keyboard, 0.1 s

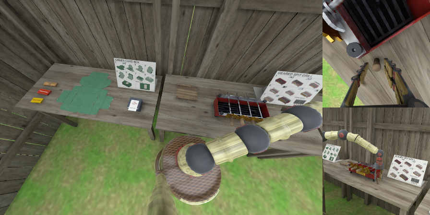R 939 861 299, 0 100 -1, 64 0 77, 52. Base. Camera 924, 0 88 47, 100 1 0

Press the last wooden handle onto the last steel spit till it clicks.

> x40
